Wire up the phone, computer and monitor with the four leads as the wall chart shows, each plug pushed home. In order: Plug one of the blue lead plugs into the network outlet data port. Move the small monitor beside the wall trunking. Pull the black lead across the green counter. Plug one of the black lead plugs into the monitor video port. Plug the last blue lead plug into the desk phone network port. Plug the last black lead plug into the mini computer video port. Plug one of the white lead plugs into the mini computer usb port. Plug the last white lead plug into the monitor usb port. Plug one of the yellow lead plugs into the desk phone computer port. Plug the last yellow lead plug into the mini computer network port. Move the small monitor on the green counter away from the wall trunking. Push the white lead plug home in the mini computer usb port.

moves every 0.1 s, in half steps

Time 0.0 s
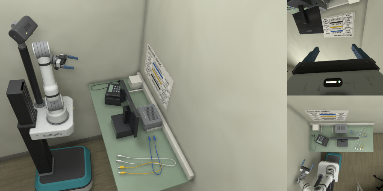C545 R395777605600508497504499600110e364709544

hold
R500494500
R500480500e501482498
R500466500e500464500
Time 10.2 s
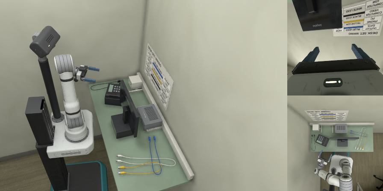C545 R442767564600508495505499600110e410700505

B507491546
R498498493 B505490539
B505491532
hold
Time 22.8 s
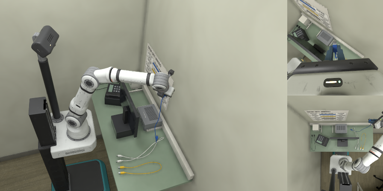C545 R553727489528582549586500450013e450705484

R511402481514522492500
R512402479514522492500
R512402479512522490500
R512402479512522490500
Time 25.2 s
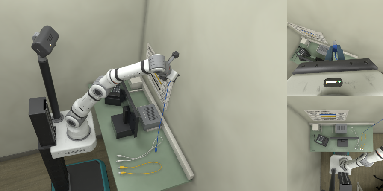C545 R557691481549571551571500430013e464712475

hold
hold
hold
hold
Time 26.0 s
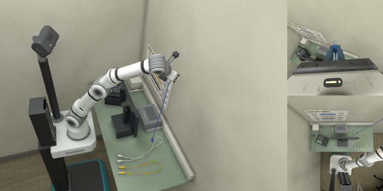C545 R557691481549571551571500430013e464712475

hold
hold
hold
hold
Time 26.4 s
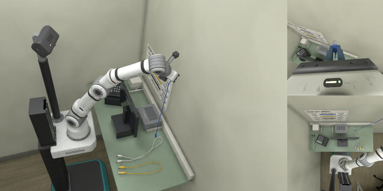C545 R557691481549571551571500430013e464712475

hold
hold
hold
hold
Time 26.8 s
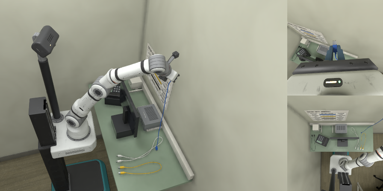C545 R557691481549571551571500430013e464712475

hold
hold
hold
hold
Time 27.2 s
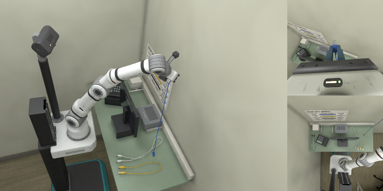C545 R557691481549571551571500430013e464712475

hold
hold
hold
hold
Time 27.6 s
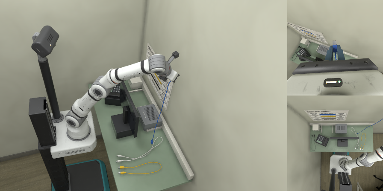C545 R557691481549571551571500430013e464712475

hold
hold
hold
hold
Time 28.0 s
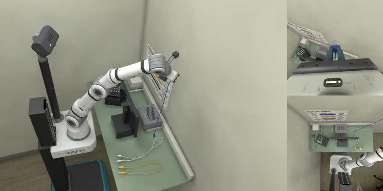C545 R557691481549571551571500430013e464712475

hold
hold
hold
hold
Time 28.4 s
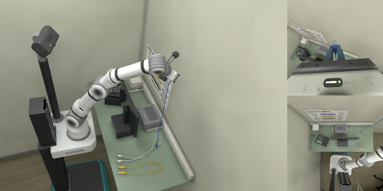C545 R557691481549571551571500430013e464712475

hold
hold
hold
hold
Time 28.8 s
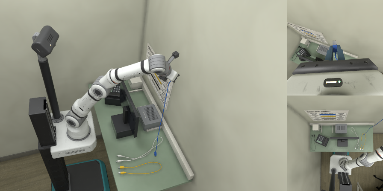C545 R557691481549571551571500430013e464712475

hold
hold
hold
hold
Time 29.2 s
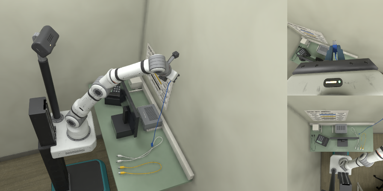C545 R557691481549571551571500430013e464712475

hold
hold
hold
hold
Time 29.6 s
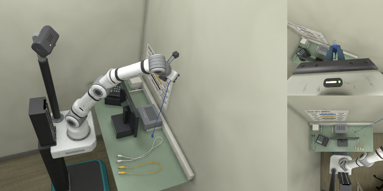C545 R557691481549571551571500430013e464712475

hold
hold
hold
hold
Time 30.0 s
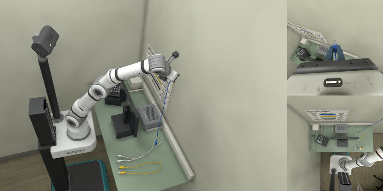C545 R557691481549571551571500430013e464712475

hold
hold
hold
hold
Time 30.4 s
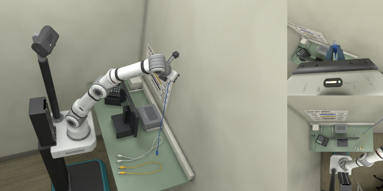C545 R557691481549571551571500430013e464712475

hold
hold
hold
hold
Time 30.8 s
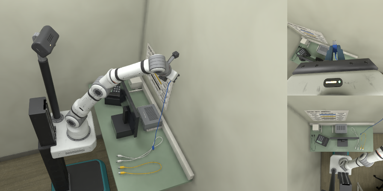C545 R557691481549571551571500430013e464712475

hold
hold
hold
hold
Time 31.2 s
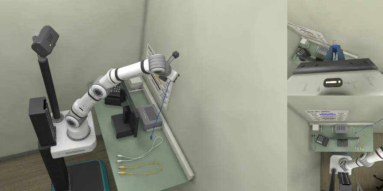C545 R557691481549571551571500430013e464712475

hold
hold
hold
hold
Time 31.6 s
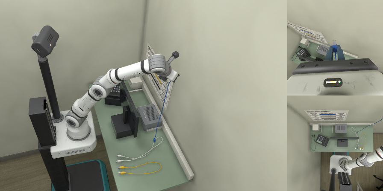C545 R557691481549571551571500430013e464712475

hold
hold
hold
hold
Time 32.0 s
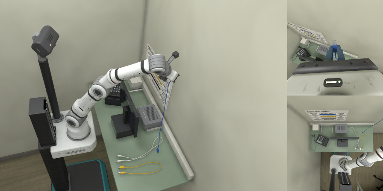C545 R557691481549571551571500430013e464712475

hold
hold
hold
hold
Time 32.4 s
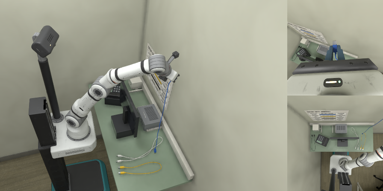C545 R557691481549571551571500430013e464712475

hold
hold
hold
hold
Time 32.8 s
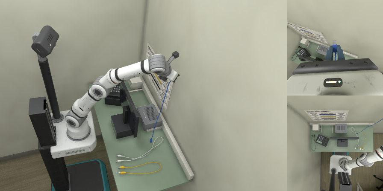C545 R557691481549571551571500430013e464712475

hold
hold
hold
hold
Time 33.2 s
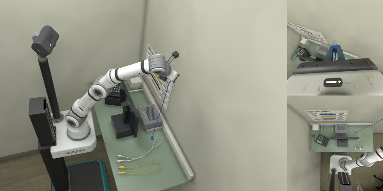C545 R557691481549571551571500430013e464712475

hold
hold
hold
hold
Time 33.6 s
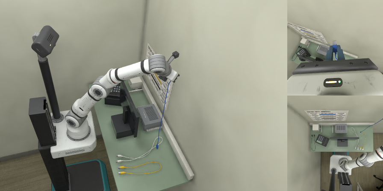C545 R557691481549571551571500430013e464712475

hold
hold
hold
hold
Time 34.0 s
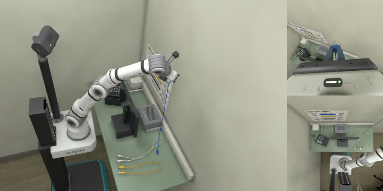C545 R557691481549571551571500430013e464712475

hold
hold
hold
hold
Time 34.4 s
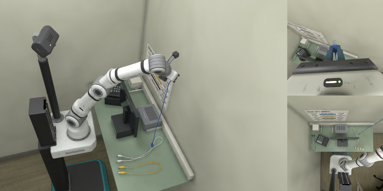C545 R557691481549571551571500430013e464712475

hold
hold
hold
hold
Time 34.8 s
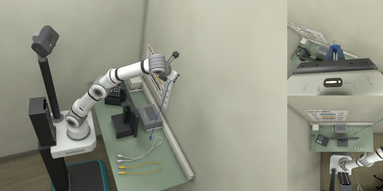C545 R557691481549571551571500430013e464712475

hold
hold
R483508528499502502500
R467518556497502501500
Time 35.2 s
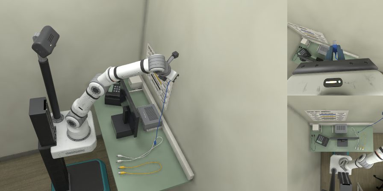C545 R556693485549571550571501429012e460710477

R446520578495504502500
R444526584494506504500
R451534582493506506500
R452538583493504506500
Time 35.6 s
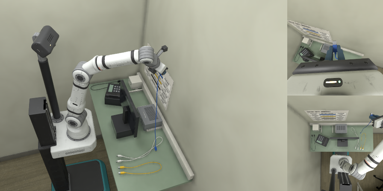C545 R545699503549575545568500427012e438701489

R455544581493504506500
R458550578495506507500
R463556576495506507500
R465560577495504507500
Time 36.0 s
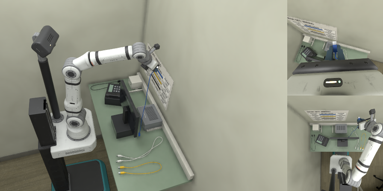C545 R536711520547579540565500424012e423699493

R468562576495504507500
R469562574495506507500
R468560576495506507500
R467558577495504507500
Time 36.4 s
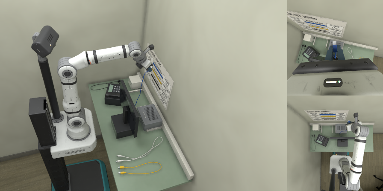C545 R529725537545582535561500421012e416699492

R467558577495504507500
R466556579495504507500
R464554580495504507500
R463552582495506507500
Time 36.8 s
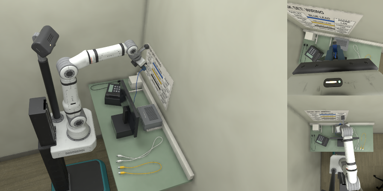C545 R521737555542586530558500419012e416699492

R465552583495506507500
R466552581495504507500
R466550581497504508500
R463550582497504508500
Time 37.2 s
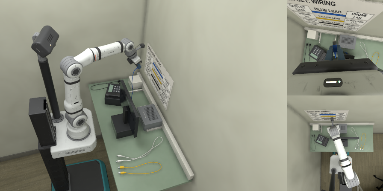C545 R513749573538589525555500416013e420699496

R463552582495506507500
R465552583495506507500
R466554581497504508500
R463556578497504508500
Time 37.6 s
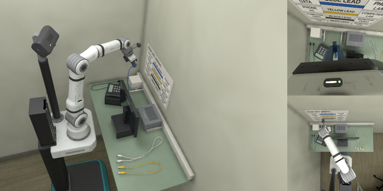C545 R505761591535592521552500414013e427700505

R462560573498504506500
R461564571498506506500
R461570566497506508500
R460574562497504508500
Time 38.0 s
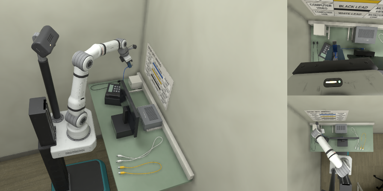C545 R497775606531594517548500412013e431703516

R460576558497504508500
R460576556497506508500
R461578554497506508500
R461580554497504508500
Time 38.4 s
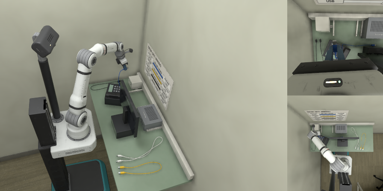C545 R488793619526596513544500410013e435707529

R460578556497504508500
R458578555497504508500
R461580554497506508500
R464580553497506508500
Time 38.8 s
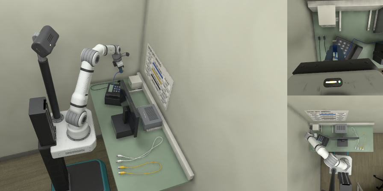C545 R479810630521597509540500408013e437715543

R470584553497504508500
R482588549497504508500
R505590538499506508500
R529590526499506508500
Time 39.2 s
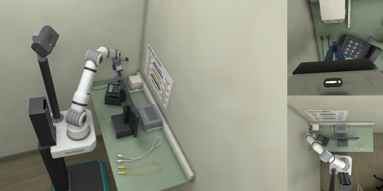C545 R478830640516599506536500407013e440726558

R548584515500504506500
R554578509499502504500
R551562506499502502500
R541546504
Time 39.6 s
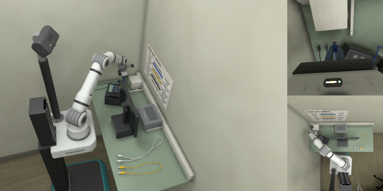C545 R489845642513599505535500406013e449738566

R523524502
hold
hold
hold
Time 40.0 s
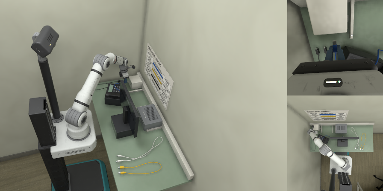C545 R490847642513599505535500406013e450741567

hold
R506514496
R512528492
R516534491
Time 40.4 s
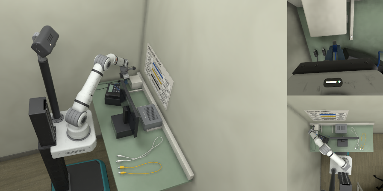C545 R492851641513599505535500406013e451742567

R514532492
R508520495
hold
hold
hold
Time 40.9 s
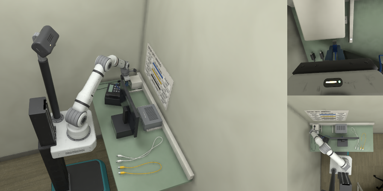C545 R494855640513599505535500406013e453744568

R508500501499500502500
R516500502499502502500
R518500502
R514500503
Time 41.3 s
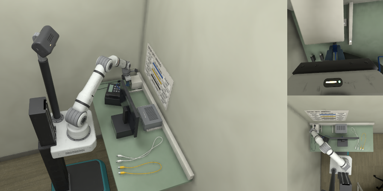C545 R497855641512599504534500406013e455745569

R509500503
R511502504
hold
hold
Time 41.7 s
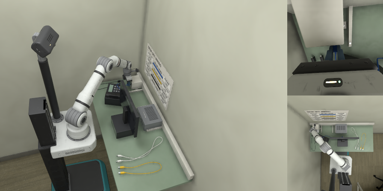C545 R498855641512599505534500406013e456746569

hold
R508502503
R513502505
R519502507499500502500
